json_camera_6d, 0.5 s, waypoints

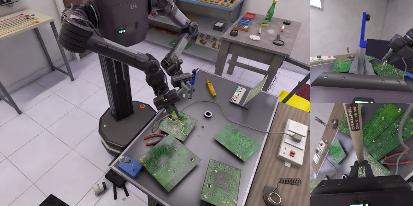R 96 63 919, 46 81 35, -89 42 20, 17. L 182 -67 1005, 38 60 -70, -93 26 -28, 18. Base. Camera 847, 0 -72 -70
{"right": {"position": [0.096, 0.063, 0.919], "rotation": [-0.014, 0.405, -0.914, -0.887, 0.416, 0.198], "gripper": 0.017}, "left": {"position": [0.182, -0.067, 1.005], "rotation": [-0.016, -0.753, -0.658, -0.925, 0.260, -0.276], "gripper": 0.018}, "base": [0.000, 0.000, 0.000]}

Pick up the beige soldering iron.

{"right": {"position": [0.104, 0.047, 0.914], "rotation": [0.122, 0.094, -0.988, -0.822, 0.567, -0.048], "gripper": 0.000}, "left": {"position": [0.182, -0.067, 1.005], "rotation": [-0.016, -0.753, -0.658, -0.926, 0.261, -0.275], "gripper": 0.000}, "base": [0.000, 0.000, 0.000]}
